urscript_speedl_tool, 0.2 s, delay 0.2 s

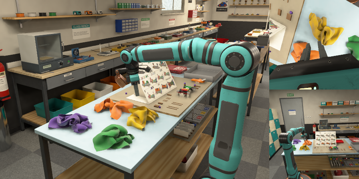R 12 457 1233, 16 98 8, 10 7 -99, 25. Base. Camera 618, 0 33 94, 100 0 0

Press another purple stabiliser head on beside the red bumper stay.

speedl(in_tool([-0.129, -0.142, 0.028, 0.18, 0.13, 1.43]), a=5)
rq_move(197)
set_base([0.000, 0.000, 0.00])
